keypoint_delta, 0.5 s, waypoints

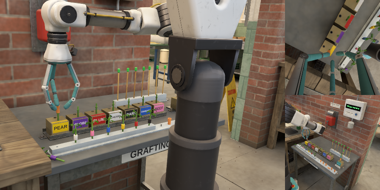R -259 286 858, -1 100 1, 59 1 -80, 26, tips 0 -17 197, 18 10 199, -18 10 199. Camera 401, 1 27 96, 100 -5 0

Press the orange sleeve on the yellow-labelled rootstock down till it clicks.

R501520499499500502505499495t500493504i500501500m500500500
